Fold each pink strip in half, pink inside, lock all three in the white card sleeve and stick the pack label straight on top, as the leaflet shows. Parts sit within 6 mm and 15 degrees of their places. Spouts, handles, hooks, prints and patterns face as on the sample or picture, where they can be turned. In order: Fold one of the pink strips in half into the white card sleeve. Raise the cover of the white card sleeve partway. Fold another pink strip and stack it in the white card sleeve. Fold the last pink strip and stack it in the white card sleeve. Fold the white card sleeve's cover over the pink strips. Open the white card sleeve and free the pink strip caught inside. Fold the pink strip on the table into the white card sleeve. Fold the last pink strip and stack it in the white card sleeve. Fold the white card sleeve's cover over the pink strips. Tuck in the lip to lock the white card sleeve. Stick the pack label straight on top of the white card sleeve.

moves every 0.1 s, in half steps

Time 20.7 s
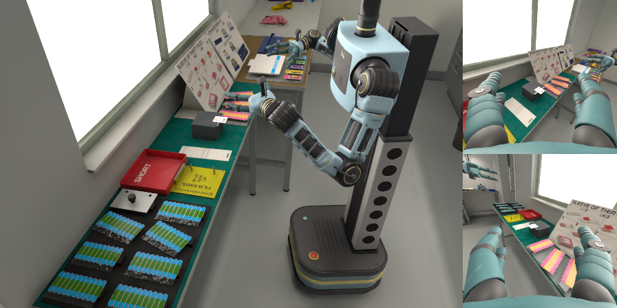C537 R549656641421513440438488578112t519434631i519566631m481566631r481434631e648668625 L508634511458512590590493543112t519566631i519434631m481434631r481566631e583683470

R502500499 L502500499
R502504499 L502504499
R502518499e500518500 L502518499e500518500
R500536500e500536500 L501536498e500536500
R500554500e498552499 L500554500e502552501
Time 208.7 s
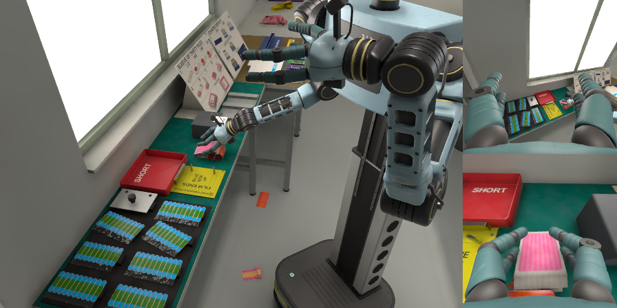C537 R465706545421559517521500598031t519474630i519521629m481541631r481458631e579642541 L515556398423512563563493578112t519566631i519434631m481434631r481566631e581621374

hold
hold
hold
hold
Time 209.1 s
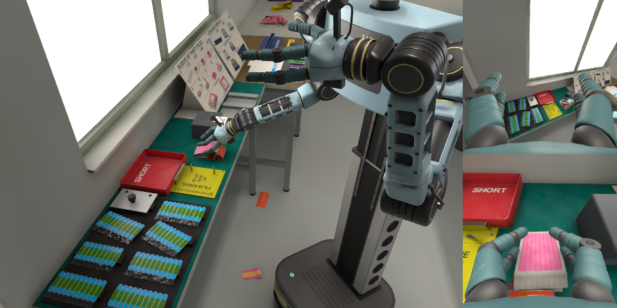C537 R466706545421559517521500598031t519474630i519521629m481541631r481458631e579642541 L515556398423512563563493578112t519566631i519434631m481434631r481566631e581621374

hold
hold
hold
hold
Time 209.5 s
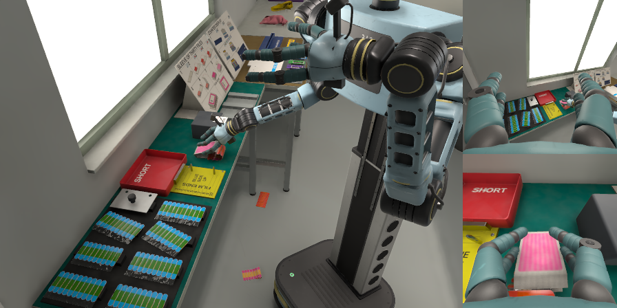C537 R465706545421559517521500598031t519474630i519521629m481541631r481458631e579642541 L515556398423512563563493578112t519566631i519434631m481434631r481566631e581621374

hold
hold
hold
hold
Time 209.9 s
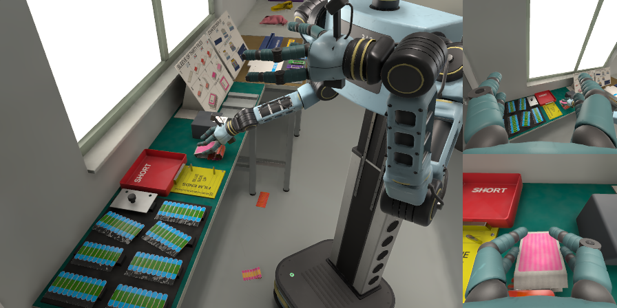C537 R465706545421559517521500598031t519474630i519521629m481541631r481458631e579642541 L515556398423512563563493578112t519566631i519434631m481434631r481566631e581621374

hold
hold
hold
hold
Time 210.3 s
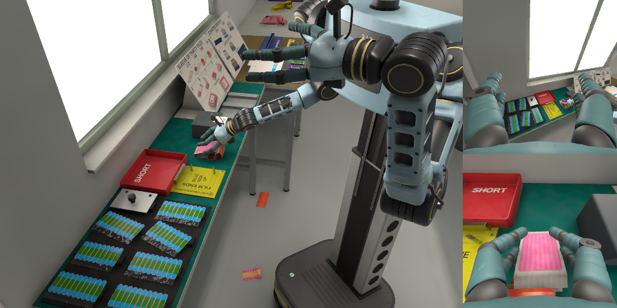C537 R465706545421559517521500598031t519474630i519521629m481541631r481458631e579642541 L515556398423512563563493578112t519566631i519434631m481434631r481566631e581621374

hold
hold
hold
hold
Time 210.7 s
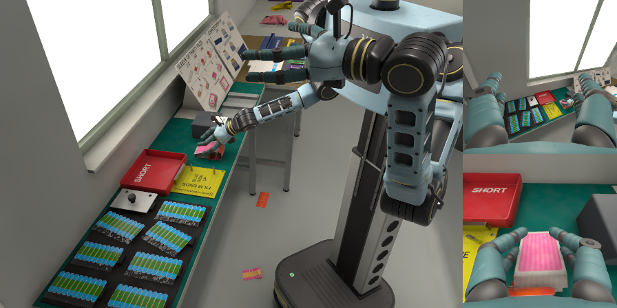C537 R465706545421559517521500598031t519474630i519521629m481541631r481458631e579642541 L515556398423512563563493578112t519566631i519434631m481434631r481566631e581621374

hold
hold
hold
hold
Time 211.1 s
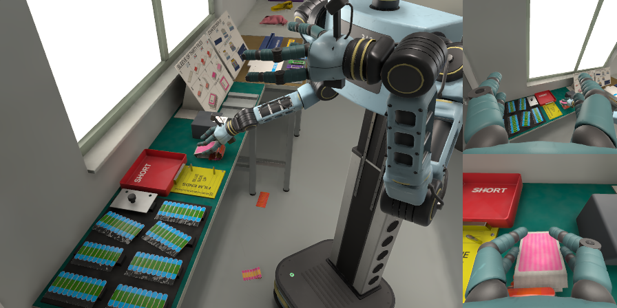C537 R465706545421559517521500598031t519474630i519521629m481541631r481458631e579642541 L515556398423512563563493578112t519566631i519434631m481434631r481566631e581621374

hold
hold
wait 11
R501498502
R497488503498500493500
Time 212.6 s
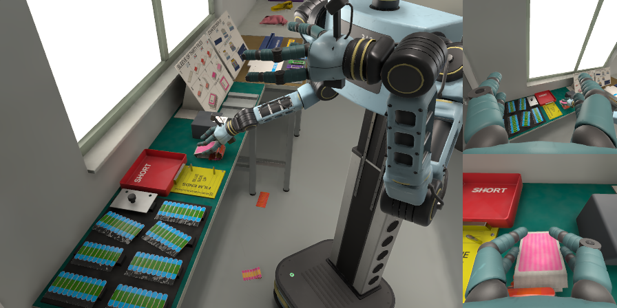C537 R465706545421559517521500598031t519474630i519521629m481541631r481458631e579642541 L515556398423512563563493578112t519566631i519434631m481434631r481566631e581621374

R490480505495500482500
R484476505493500469500e454484582
R482478505491500460500e436482585
R482482503490500457500e430482571
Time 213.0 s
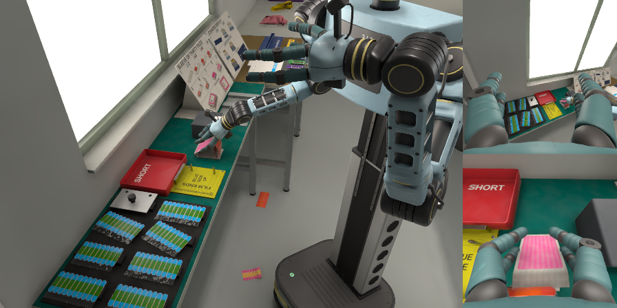C537 R463703545430570516522500598031t519474630i519521629m481541631r481458631e573640551 L515556398423512563563493578112t519566631i519434631m481434631r481566631e581621374

R487484502491500462500e436486552
R491488501494500473500
hold
hold
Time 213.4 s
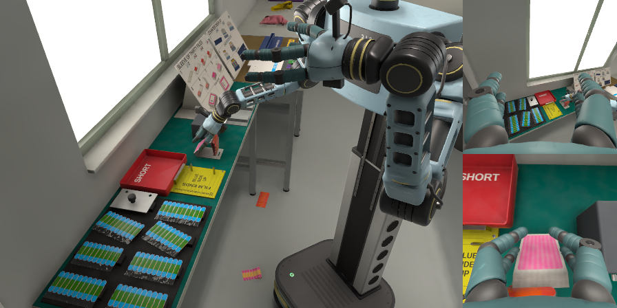C537 R462701546443581513522500598031t519474630i519521629m481541631r481458631e565639558 L515556398423512563563493578112t519566631i519434631m481434631r481566631e581621374

hold
hold
hold
hold
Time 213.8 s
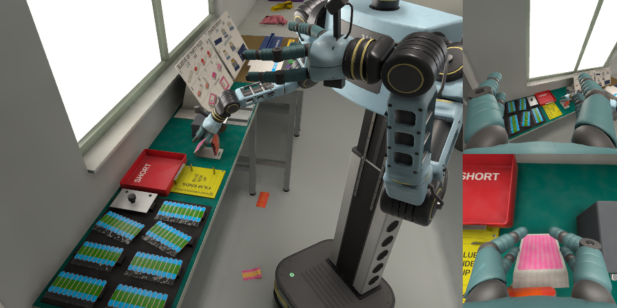C537 R462701546444582512522500598031t519474630i519521629m481541631r481458631e564639558 L515556398423512563563493578112t519566631i519434631m481434631r481566631e581621374

hold
hold
hold
hold
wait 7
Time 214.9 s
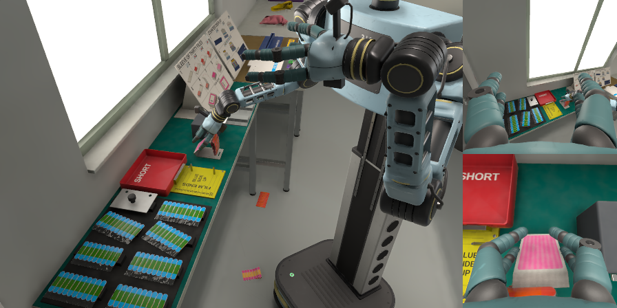C537 R462701546444582512522500598031t519474630i519521629m481541631r481458631e565639558 L515556398423512563563493578112t519566631i519434631m481434631r481566631e581621374

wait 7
R501498498
R500500494500498500500 B500499498
R500500487 B499498496
R499500483 B499498495
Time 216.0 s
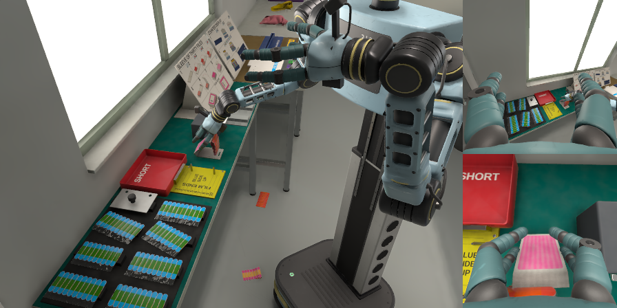C537 R462701546444582512521500598031t519474630i519521629m481541631r481458631e565639558 L515556398424512563563493577112t519566631i519434631m481434631r481566631e580621375

R496498480500496500500 B499497493
R494498473 B499496491
R492500466500494500500 B499496490
R491500460500494500500 B498495489
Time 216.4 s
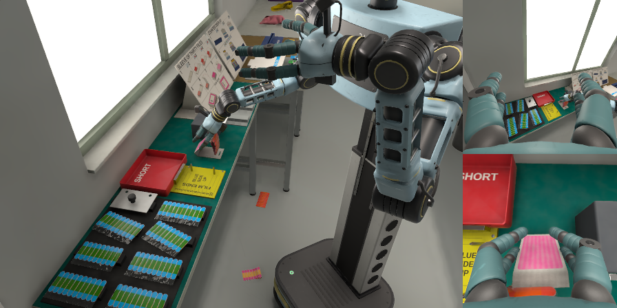C537 R462701546444582513522500598031t519474630i519521629m481541631r481458631e565640559 L512556403425512565565493576112t519566631i519434631m481434631r481566631e577621377

R491500455500494500500 B498494487
R490498451500492500500 B498494485
R487500446498492501500 B498494484
R485498441498490501500e478508483 B498493483
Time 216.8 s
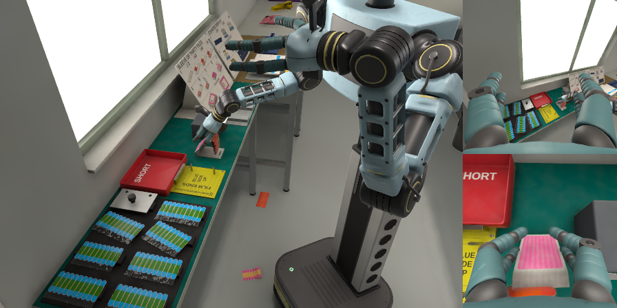C537 R462701547444582513522499598031t519474630i519521629m481541631r481458631e565642560 L509556408428512568568493573112t519566631i519434631m481434631r481566631e572621381

R484498435500490500500e475508480 B497492482
R483498432500490500500e473508477 B497492481
R484500430500490500500 B497492480
R483498426498490499500 B497491478
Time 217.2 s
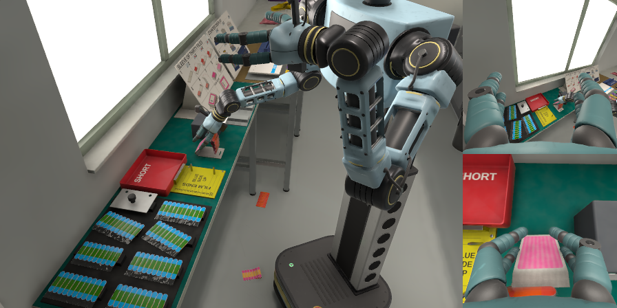C537 R462701547444582513522500597031t519474630i519521629m481541631r481458631e565643561 L505556418432512572572493569112t519566631i519434631m481434631r481566631e567621386

R482498421500488500500 B497490478
R481498419500488500500 B497490477
R481500419500488500500 B497491477
R480498414498488501500e469506465 B496490476
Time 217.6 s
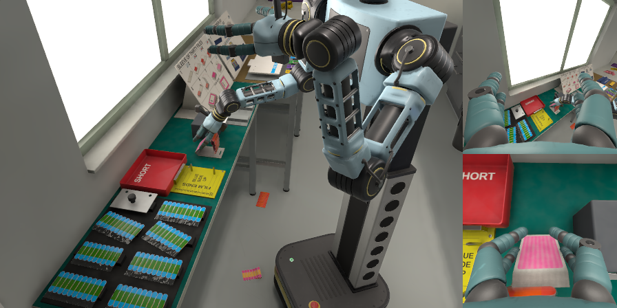C537 R462701548444582513523499597031t519474630i519521629m481541631r481458631e566645562 L500556429437512577577493564112t519566631i519434631m481434631r481566631e560621393

R481498413498488501500e468506467 B496490476
R481498413499486502500 B496490475
R481500413500486500500 B497490475
R479498412500486500500 B497489475
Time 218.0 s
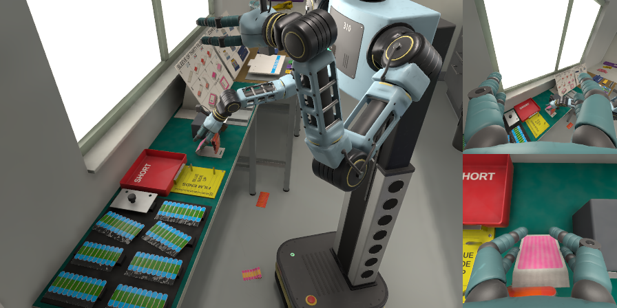C537 R463701548444582513523500597031t519474630i519521629m481541631r481458631e566646563 L497556440442512581581493559112t519566631i519434631m481434631r481566631e553621401

R477498411500488500500 B497490476
R478498414498488499500 B496490476
R481498413498488501500 B496490476
R482498415499486502500e466494467 B496490476
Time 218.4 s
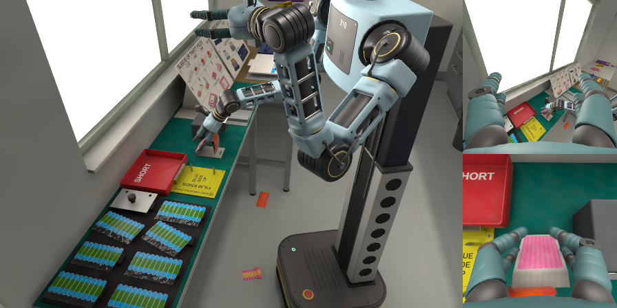C537 R462701548444582513523500597031t519474630i519521629m481541631r481458631e566646563 L493556454449512585585493552112t519566631i519434631m481434631r481566631e547621409

R481498419500488500500e464492468 B497491477
R481498419500488500500 B497491478
R480498421500488500500 B497491479
R482498423498488499500 B497491479
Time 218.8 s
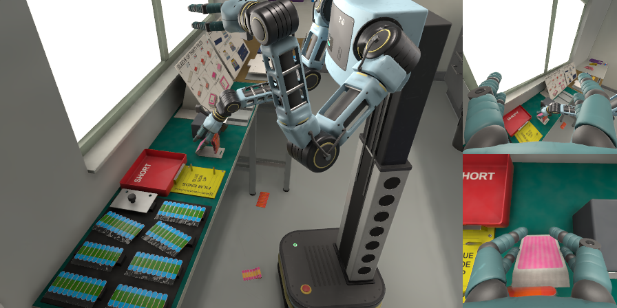C537 R462702548444582514523499597031t519474630i519521629m481541631r481458631e565645564 L491556465455512589589493546112t519566631i519434631m481434631r481566631e542621417

R484496430498490501500 B497492480
R485498433498490501500 B497492481
R486498435500490500500 B498492483
R486498442500490500500 B498493484
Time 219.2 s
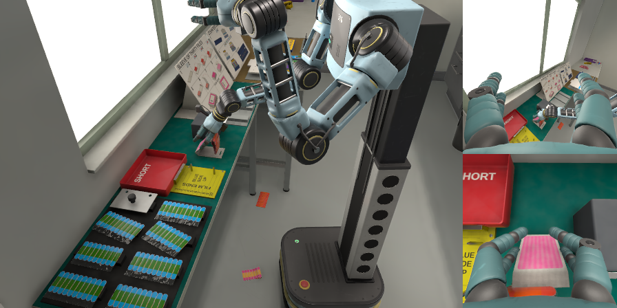C537 R462701547444582513523500597031t519474630i519521629m481541631r481458631e565643564 L490556475460512591591493541112t519566631i519434631m481434631r481566631e538621425

R487500446500492500500 B498494485
R488498450500492500500 B498495486
R491498455 B498495488
R491496462500494500500 B498495490
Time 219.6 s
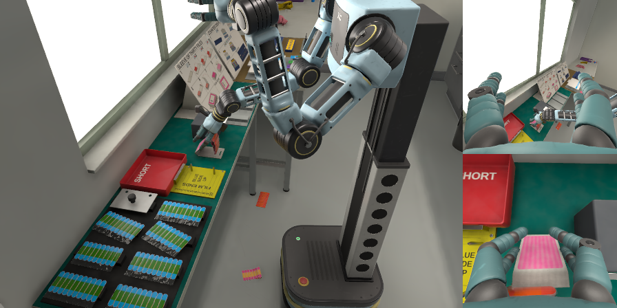C537 R462701547444582513522500597031t519474630i519521629m481541631r481458631e564641564 L489556482464512593593493537112t519566631i519434631m481434631r481566631e535621430

R493498467 B499496491
R496498474498496501500 B499497493
R494498477498496501500 B499498494
R498500485 B500498496
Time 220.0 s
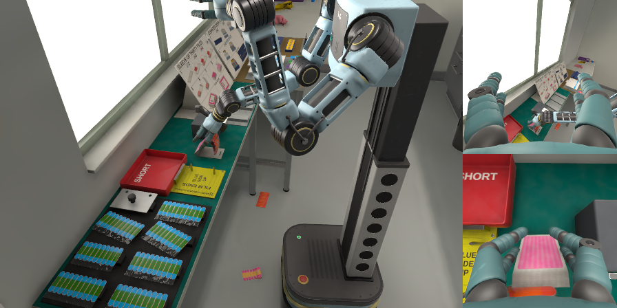C537 R462701547444582513522500597031t519474630i519521629m481541631r481458631e564640564 L489556487466512593593493535112t519566631i519434631m481434631r481566631e534621433

R499498489500498500500
B500500499
hold
hold
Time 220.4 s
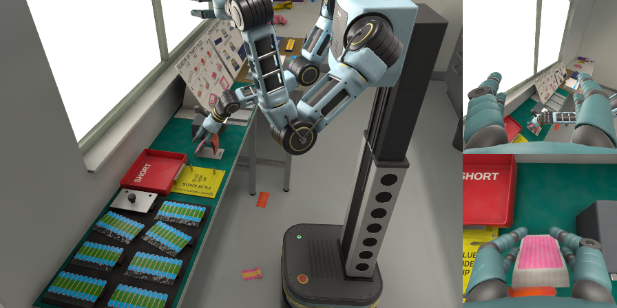C537 R462701546444582512522500598031t519474630i519521629m481541631r481458631e564640563 L489556487467512594594493534112t519566631i519434631m481434631r481566631e533621433

hold
hold
hold
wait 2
L504502501
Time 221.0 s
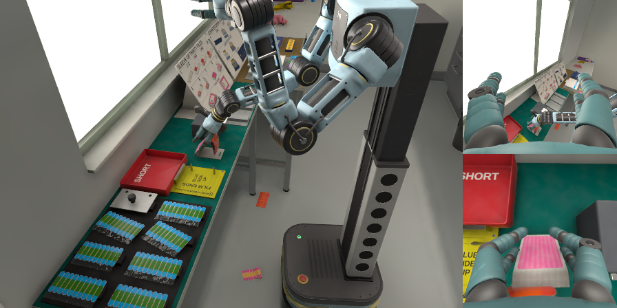C537 R462701546444582512522500598031t519474630i519521629m481541631r481458631e564640563 L489556487467512594594493534112t519566631i519434631m481434631r481566631e533621433

R502496501e500510500 L504510501e500510500
Re502522501 L503518503e500520500
Re504534501 L503528503e498530501
Re504542501 L503536503e498536501
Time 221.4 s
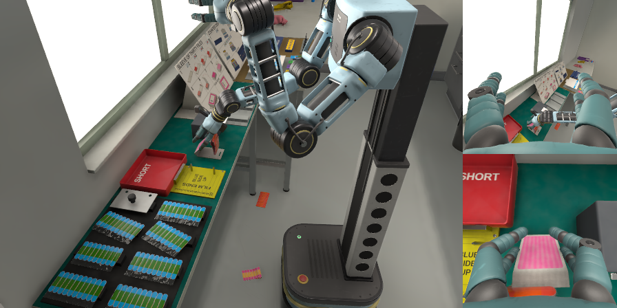C537 R462701546444582512522500598031t519474630i519521629m481541631r481458631e564643564 L489559487467512594594493534112t519566631i519434631m481434631r481566631e534624433

Re504546501 L503542503e498544501
Re504550501 L503546503e498548499
Re502552501 L504548501e498548499
Re500550500 L504548501e498548499
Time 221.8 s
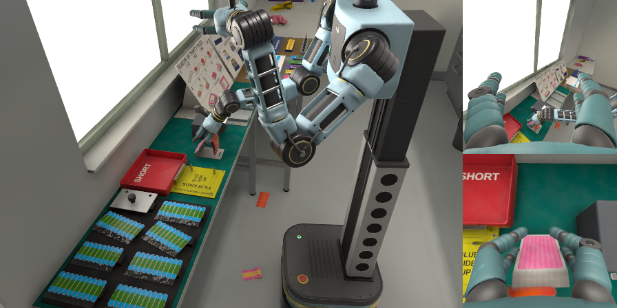C537 R462701546444582512522500598031t519474630i519521629m481541631r481458631e565651564 L489566487467512594594493534112t519566631i519434631m481434631r481566631e534631433

Re498546499 L504544501e498546499
R501500502e498540499 L503540503e499540502
Re496532499 L503532503e499534502
L503524503e500526500
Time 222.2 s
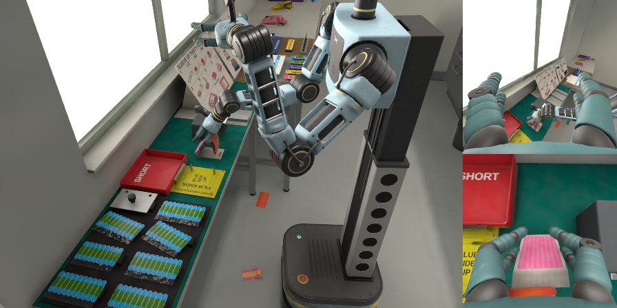C537 R462701546444582512522500598031t519474630i519521629m481541631r481458631e565658564 L489574487467512594594493534112t519566631i519434631m481434631r481566631e533639433

L503514503e500516500
hold
hold
hold
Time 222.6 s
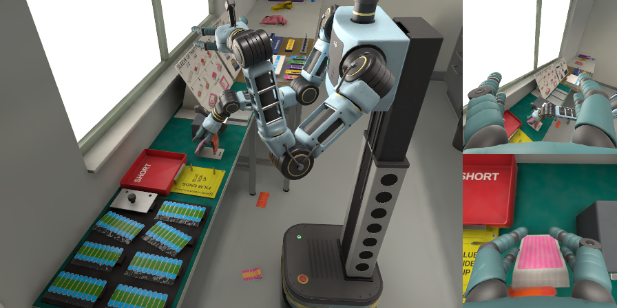C537 R462701546444582512522500598031t519474630i519521629m481541631r481458631e565660564 L490575487467512594594493534112t519566631i519434631m481434631r481566631e533640433

hold
hold
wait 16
Re495500509
R502498501e483498537
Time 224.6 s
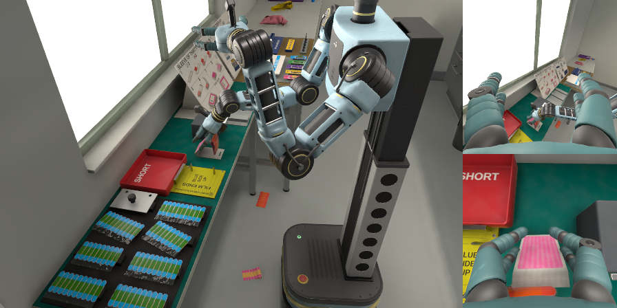C537 R462701546444582512522500598031t519474630i519521629m481541631r481458631e565660564 L490576487467512594594493534112t519566631i519434631m481434631r481566631e533641433

Re469492566
Re459484586
Re452474590
Re449464587
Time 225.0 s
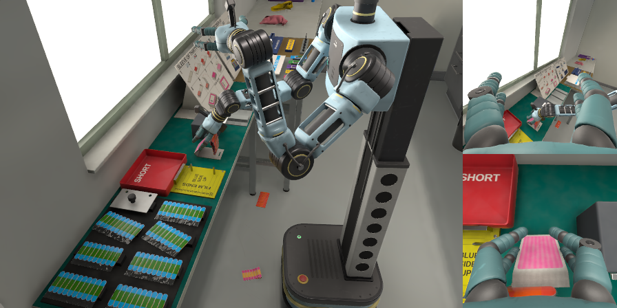C537 R462701545444582513522500598031t519474630i519521629m481541631r481458631e560658576 L489576487467512594594493534112t519566631i519434631m481434631r481566631e533641433

R503500503e446456580
R503500505e454458563
Re469470539
hold
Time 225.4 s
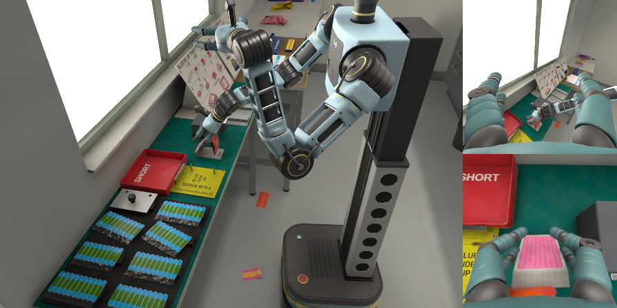C537 R462701546444582513522500598031t519474630i519521629m481541631r481458631e552652587 L489576487467512594594493534112t519566631i519434631m481434631r481566631e533641433

hold
hold
hold
hold
L502500501
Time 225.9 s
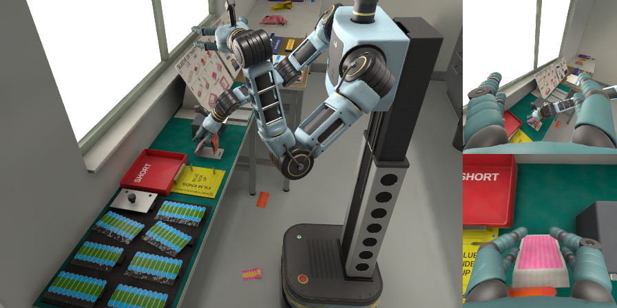C537 R462701546444582512522500598031t519474630i519521629m481541631r481458631e552651588 L490576487467512594594493534112t519566631i519434631m481434631r481566631e533641433

R502498501 L502502501
Re498508501 L502510501e500510500
Re495516503 L504518501e499520502
Re494526506 L504528501e498530501
